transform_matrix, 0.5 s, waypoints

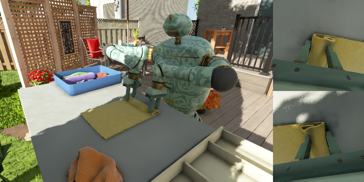R 459 -80 819, 18 -1 -98, -98 -10 -18, 37. L 453 111 818, 18 1 -98, 98 3 18, 39. Base. Camera 975 620 1232, -58 -72 -39, -78 62 1
right matrix: 0.095 -0.980 0.177 0.459 -0.995 -0.098 -0.005 -0.080 0.022 -0.176 -0.984 0.819; gripper: 0.037
left matrix: -0.035 0.983 0.181 0.453 0.999 0.034 0.010 0.111 0.004 0.181 -0.984 0.818; gripper: 0.039
base: 0.000 0.000 0.000

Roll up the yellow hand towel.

right matrix: 0.093 -0.969 0.229 0.466 -0.995 -0.096 -0.004 -0.081 0.026 -0.227 -0.973 0.818; gripper: 0.023
left matrix: -0.034 0.973 0.227 0.460 0.999 0.033 0.009 0.111 0.001 0.227 -0.974 0.817; gripper: 0.024
